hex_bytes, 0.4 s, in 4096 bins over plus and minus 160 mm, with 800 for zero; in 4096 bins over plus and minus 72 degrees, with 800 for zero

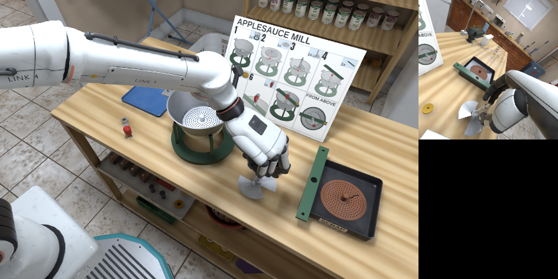R 121 617 391, 4 100 -3, 86 -5 -51, 32, tips 21 40 176, 33 93 178, 9 93 178, -14 57 94, -31 55 84. Base. Camera 729, -3 79 61, 100 3 0

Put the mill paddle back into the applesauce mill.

8007EC9C47FA8007FFC36800800800800800800800800800800800800800800800800800800
